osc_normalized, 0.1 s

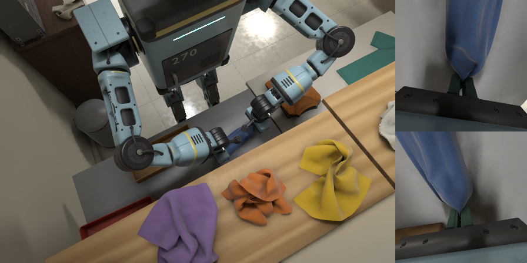R 360 -73 17, 0 0 -100, 100 3 0, 4. L 327 141 15, 0 0 -100, -100 -3 0, 7. Base. Camera 610 -234 1045, -35 13 -93, 47 88 -6

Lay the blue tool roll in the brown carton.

[0.002, -0.001, 0.010, 0.000, 0.000, 0.000, 0.97, 0.002, 0.001, 0.009, 0.000, 0.000, 0.000, 0.93, 0.000, 0.000, 0.000]
